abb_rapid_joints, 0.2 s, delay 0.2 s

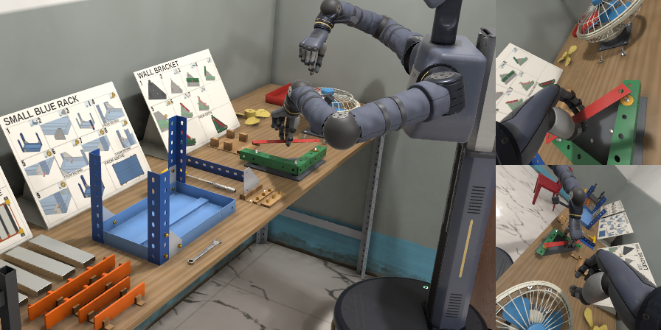R joints 97 76 -75 124 111 -70 -11, 411 -230 1053, 0 1 -100, 50 87 1, 7, tips 15 31 124, 15 63 125, 6 43 74, -10 40 66, -21 39 59. L joints 76 35 -84 109 74 -53 5, 483 1 881, 4 -2 -100, -35 94 -3, 19, tips 15 -30 124, 24 -64 125, 6 -64 125, -10 -42 56, -22 -42 51. Torso joints 634. Base. Camera 464 2002 1638, 6 -92 -39, -99 -9 5
T_ROB_R: MoveAbsJ [97.4,76.3,-75.4,123.5,110.9,-70.3,-10.6], vmax, fine, tool0;
T_ROB_R: g_MoveTo 7.4;
T_ROB_R: Set_thumb [14.8,30.8,124.2];
T_ROB_R: Set_index [15.5,63.1,125.5];
T_ROB_R: Set_middle [5.9,43.1,74.5];
T_ROB_R: Set_ring [-9.8,40.2,65.9];
T_ROB_R: Set_little [-21.4,38.9,59.3];
T_ROB_L: MoveAbsJ [75.8,35.3,-83.9,109.2,73.5,-53.0,4.6], vmax, fine, tool0;
T_ROB_L: g_MoveTo 19.2;
T_ROB_L: Set_thumb [15.1,-29.6,124.2];
T_ROB_L: Set_index [23.9,-63.7,125.3];
T_ROB_L: Set_middle [6.3,-64.0,124.9];
T_ROB_L: Set_ring [-10.0,-41.9,56.2];
T_ROB_L: Set_little [-22.0,-42.1,50.7];
Set_torso [634.3];
Set_base [0.0,0.0,0.0];

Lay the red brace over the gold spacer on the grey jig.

T_ROB_R: Set_thumb [14.9,30.6,124.2];
T_ROB_R: Set_index [15.2,62.5,125.4];
T_ROB_R: Set_middle [5.7,43.2,74.7];
T_ROB_R: Set_ring [-9.9,40.2,65.4];
T_ROB_R: Set_little [-21.2,38.9,59.4];
T_ROB_L: MoveAbsJ [75.3,35.1,-84.0,108.6,74.0,-52.9,3.8], vmax, fine, tool0;
T_ROB_L: g_MoveTo 4.6;
T_ROB_L: Set_thumb [15.8,-43.3,120.0];
T_ROB_L: Set_index [22.7,-55.3,123.4];
T_ROB_L: Set_middle [5.7,-57.8,123.0];
T_ROB_L: Set_ring [-10.5,-41.4,56.9];
T_ROB_L: Set_little [-21.5,-41.7,50.9];
